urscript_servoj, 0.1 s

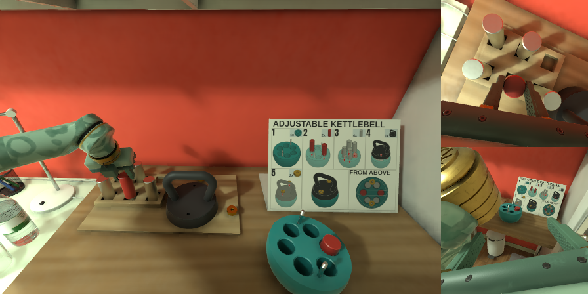R joints -42 -2 112 138 -63 121 -114, 108 -346 282, 80 57 -19, 59 -72 35, 110. L joints 106 83 -96 110 -138 90 34, 503 488 117, 34 21 -92, 51 -86 -1, 35. Torso joints 244. Base. Head 22 31. Camera 191 34 501, 79 32 -52, 37 -93 0
servoj([-0.7367, -0.0318, 1.9488, 2.4066, -1.0931, 2.1039, -1.9974]) # right
rq_move(0) # right
servoj([1.8422, 1.4472, -1.6829, 1.9178, -2.4058, 1.5635, 0.6016]) # left
rq_move(174) # left
set_torso([0.244])
set_base([0.000, 0.000, 0.0000])
set_head([0.3813, 0.5444])

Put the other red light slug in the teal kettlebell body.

servoj([-0.7367, -0.0319, 1.9479, 2.4058, -1.0945, 2.1049, -1.9987]) # right
servoj([1.9181, 1.4415, -1.6206, 1.9180, -2.4088, 1.7206, 0.4972]) # left
rq_move(188) # left
